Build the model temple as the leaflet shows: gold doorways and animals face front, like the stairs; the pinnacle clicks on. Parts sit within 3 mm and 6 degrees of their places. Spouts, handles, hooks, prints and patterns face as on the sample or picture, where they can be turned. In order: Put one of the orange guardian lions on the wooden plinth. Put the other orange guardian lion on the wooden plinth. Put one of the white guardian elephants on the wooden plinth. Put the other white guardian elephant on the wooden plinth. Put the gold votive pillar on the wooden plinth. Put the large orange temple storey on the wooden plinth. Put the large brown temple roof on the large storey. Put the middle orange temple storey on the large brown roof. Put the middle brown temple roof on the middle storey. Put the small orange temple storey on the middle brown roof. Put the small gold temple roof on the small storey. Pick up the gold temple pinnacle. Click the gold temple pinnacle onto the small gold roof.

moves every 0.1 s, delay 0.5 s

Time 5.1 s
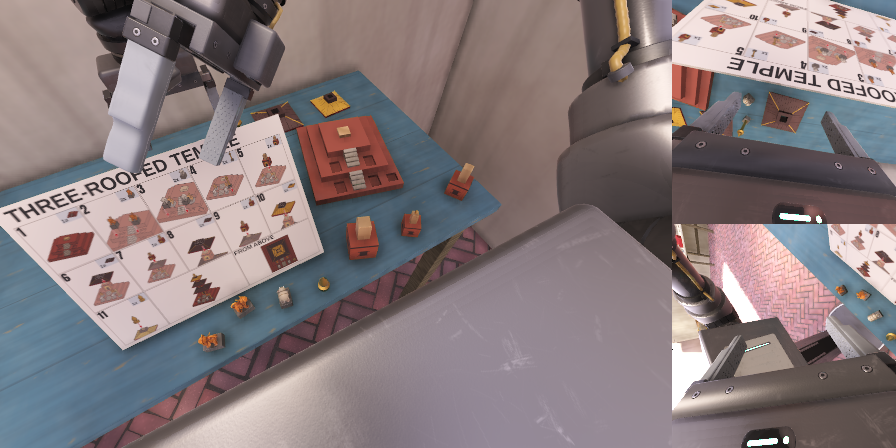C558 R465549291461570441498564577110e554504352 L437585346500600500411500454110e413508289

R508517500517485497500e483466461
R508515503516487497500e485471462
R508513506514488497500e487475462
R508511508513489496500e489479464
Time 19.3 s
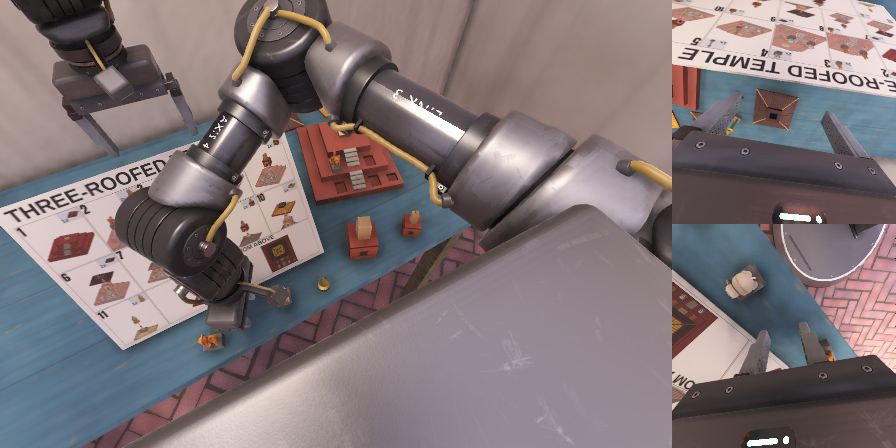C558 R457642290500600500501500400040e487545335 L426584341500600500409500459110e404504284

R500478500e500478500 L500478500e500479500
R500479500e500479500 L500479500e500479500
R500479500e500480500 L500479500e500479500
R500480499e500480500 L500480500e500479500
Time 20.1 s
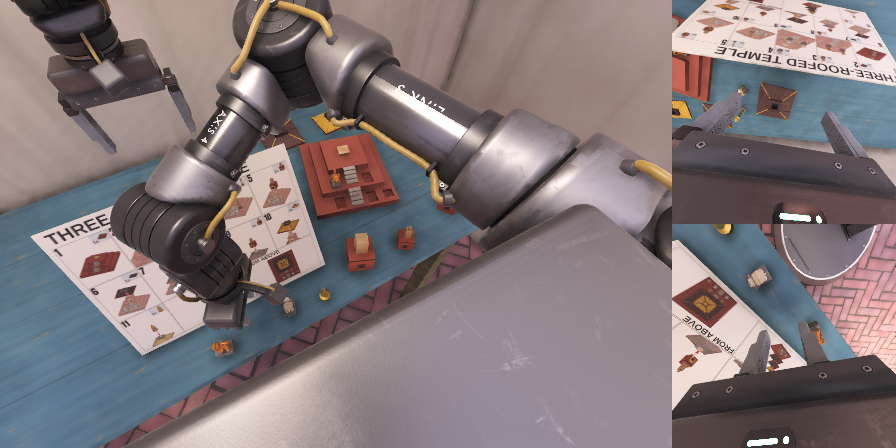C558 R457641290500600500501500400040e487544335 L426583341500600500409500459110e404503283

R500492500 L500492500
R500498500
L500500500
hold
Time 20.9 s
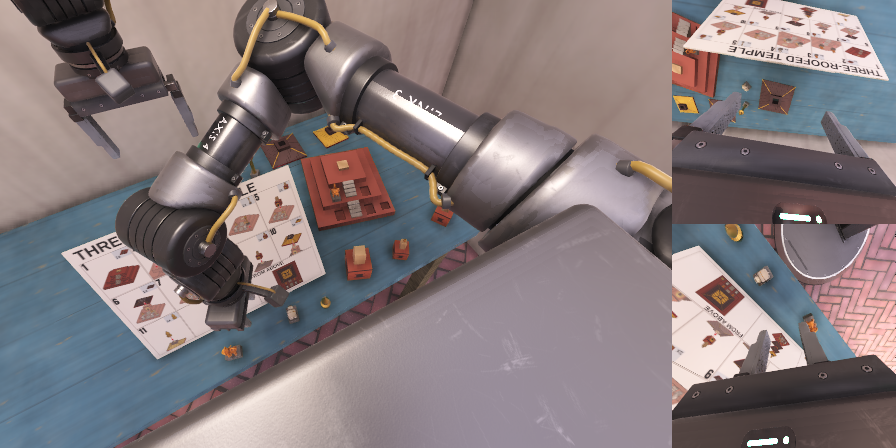C558 R457643290500600500501500400040e487545335 L426585341500600500409500459110e404505284

L499500499 B500500541
B500500555
L496499497 B500500561
R498499498 B500500558
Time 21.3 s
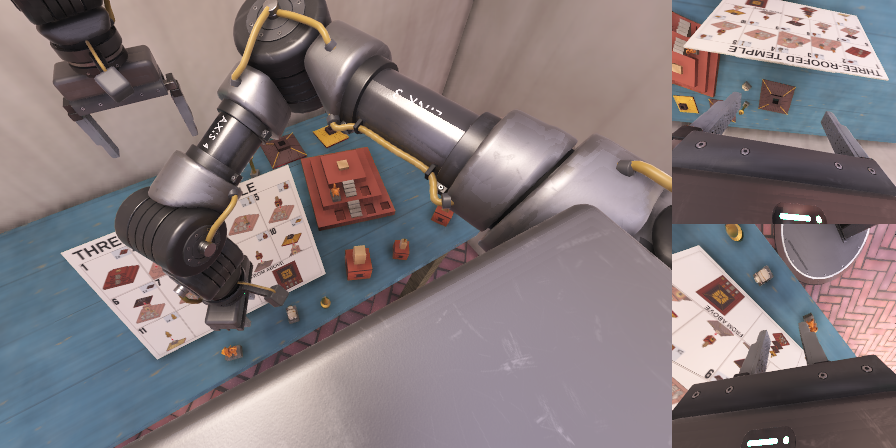C558 R457643290500600500501500400040e487545335 L426585341500600500409500459110e404504284

B500500548
B500500529
R503500501 L504500502
R503500502 L504500503
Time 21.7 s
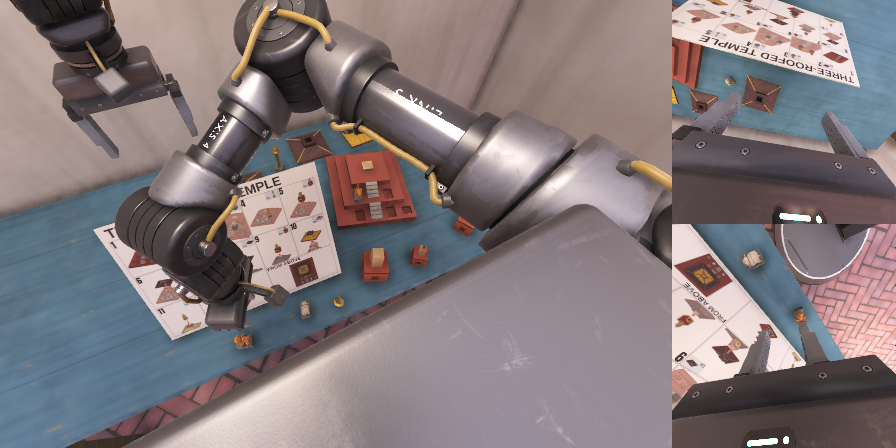C558 R457643290500600500501500400040e487545335 L426585341500600500409500459110e404504284

hold
hold
hold
hold
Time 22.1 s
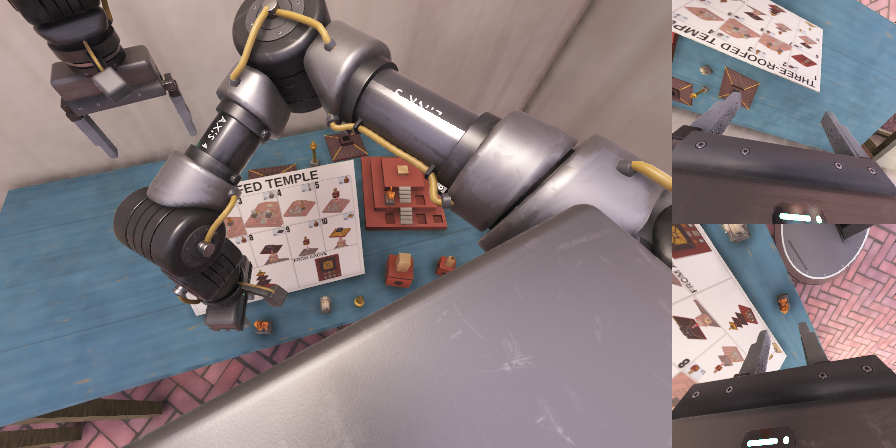C558 R457642290500600500501500400040e487545335 L426585341500600500409500459110e404504284

hold
hold
R501506500
R500513500
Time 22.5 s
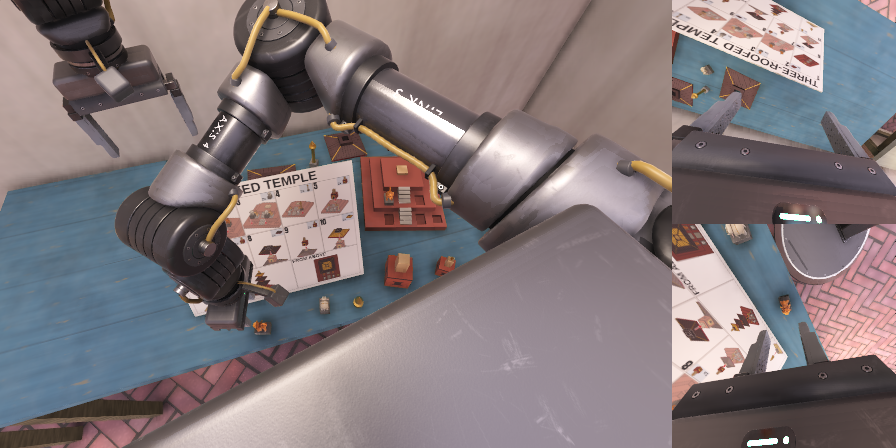C558 R457642290500600500501500400040e487545335 L426585341500600500409500459110e404504284

R500524499
R500533498500499500500
R501536498e502539499
R502531499500499500500e505536501
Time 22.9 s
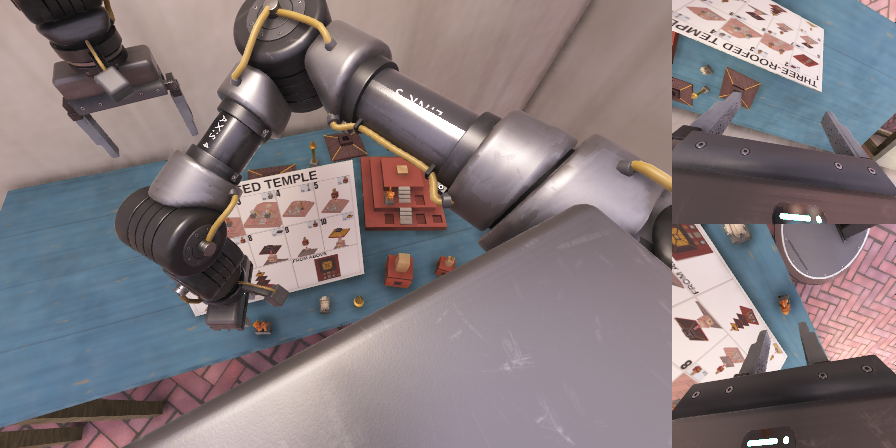C558 R457643290500600500501500400040e487546335 L426585341500600500409500459110e404504284

R502522500
R501514500
R499506500
hold
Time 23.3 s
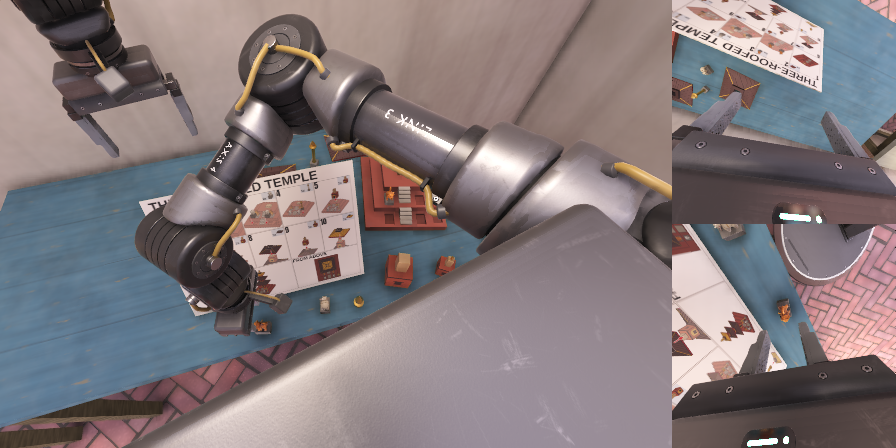C558 R457656290500600500502500400040e487557334 L426585341500600500409500459110e404504284

R500500500
hold
R501501500
R500507500
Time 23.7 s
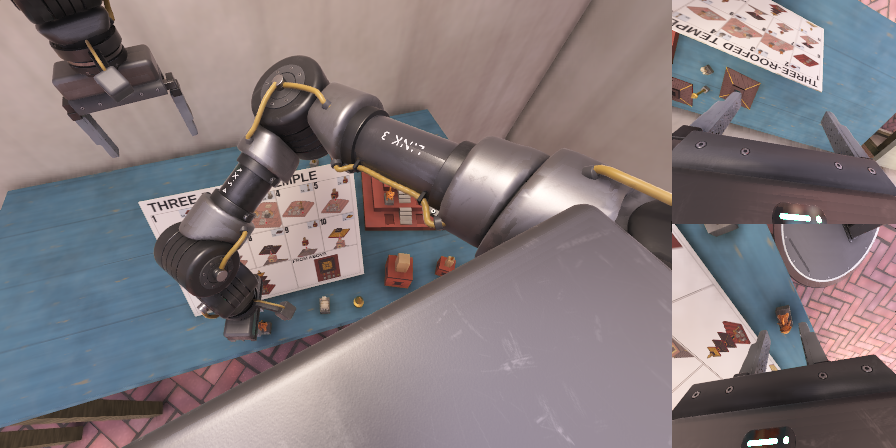C558 R457662290500600500503500400040e487564334 L426585341500600500409500459110e404504284

R500515499499501500500
R500525499
R500530500e508533497
R500526500e507530496
R501517500501500500477e504518497
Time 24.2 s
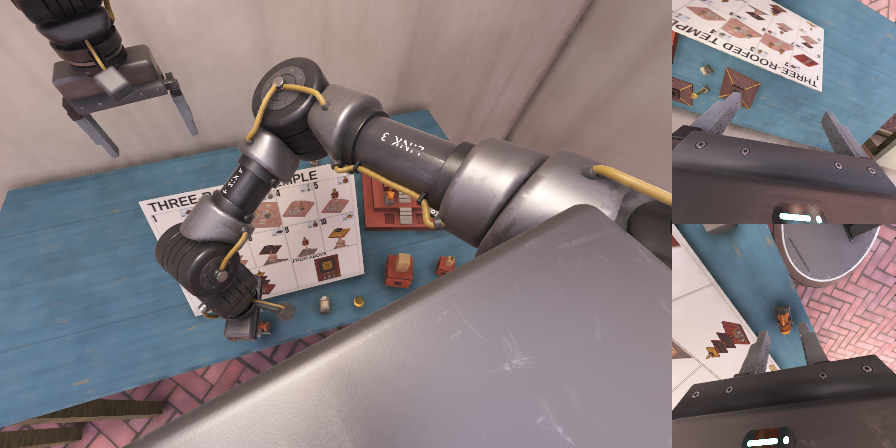C558 R457663290500600500503500400040e488565333 L426585341500600500409500459110e404504284

R500508500
hold
R500500500
R501499500
